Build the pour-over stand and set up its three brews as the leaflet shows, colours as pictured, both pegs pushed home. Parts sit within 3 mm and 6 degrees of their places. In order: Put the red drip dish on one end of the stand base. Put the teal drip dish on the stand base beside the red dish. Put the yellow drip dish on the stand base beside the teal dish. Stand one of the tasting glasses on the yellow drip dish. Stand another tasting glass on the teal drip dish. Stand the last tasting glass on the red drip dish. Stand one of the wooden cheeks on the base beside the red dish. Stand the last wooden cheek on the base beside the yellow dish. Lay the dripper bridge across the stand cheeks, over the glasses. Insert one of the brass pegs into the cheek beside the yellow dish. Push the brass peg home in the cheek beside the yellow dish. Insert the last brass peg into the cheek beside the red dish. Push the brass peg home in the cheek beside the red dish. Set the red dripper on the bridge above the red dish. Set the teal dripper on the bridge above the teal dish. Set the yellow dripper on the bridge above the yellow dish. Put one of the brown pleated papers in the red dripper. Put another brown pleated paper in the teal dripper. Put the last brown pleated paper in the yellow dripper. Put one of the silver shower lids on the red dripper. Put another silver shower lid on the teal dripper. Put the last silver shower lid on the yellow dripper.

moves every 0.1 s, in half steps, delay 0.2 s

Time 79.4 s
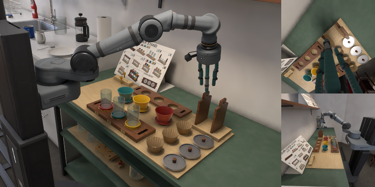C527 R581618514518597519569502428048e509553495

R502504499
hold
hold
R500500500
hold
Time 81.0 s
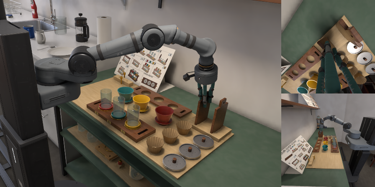C527 R583643516519596519568501427027e511561494

hold
hold
R500472502
R496438501
R483408504
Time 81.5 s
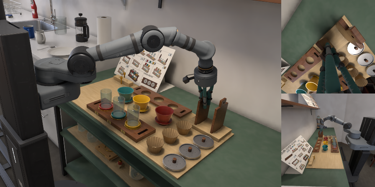C527 R583644515520596519568501427019e512562493

R468402506
R443416513
R421440520
R404460524
R397474524
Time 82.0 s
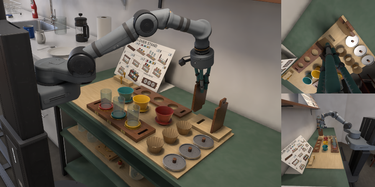C527 R574622518521596519568500427019e504548493

R394482528
R394484528e422454491
R396484528
R397482526
R396482528
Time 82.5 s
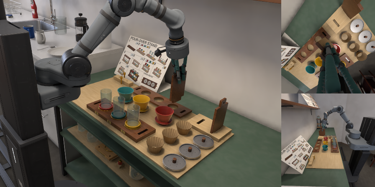C527 R547616524521596519568500427019e481530490

R394484528
R394484528
R396482528
R396482528
R396484530
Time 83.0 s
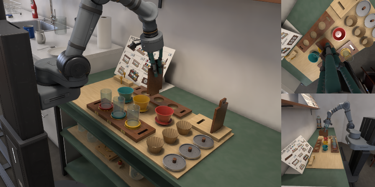C527 R519612531521596519568500427019e460520487

R396484530
R396484528500498502500
R396484528
R396482530
R396482530
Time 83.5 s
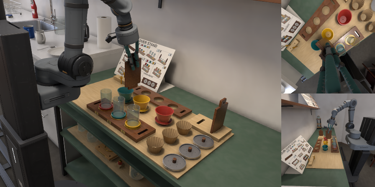C527 R492608538521596519568499427019e444515481

R396486530e492498484
R394492530
R394504528
R407530527
R420560524501498504500
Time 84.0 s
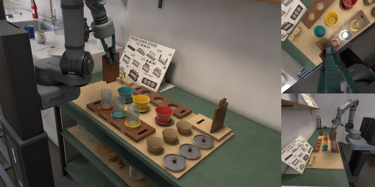C527 R467604544522596519568499427019e440514476

R445582515
R468594506
R487594503
R496582501
R498558500
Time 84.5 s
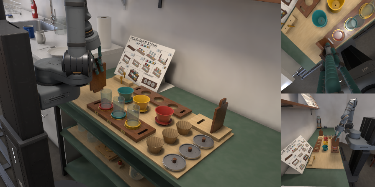C527 R449623549521596520569500427019e440515487

R498536500
R498520500
R500510500
R500506500
hold
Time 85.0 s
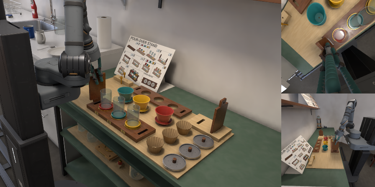C527 R448635549520596520569501428019e437518498

hold
hold
R502502500
R502506500
R502508500500502502500
R502508500
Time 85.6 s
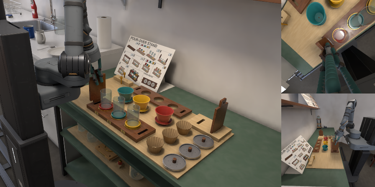C527 R449636549520596520569501428019e437518499

R502510500
R500510500
R498508500
R500508500
R500512500
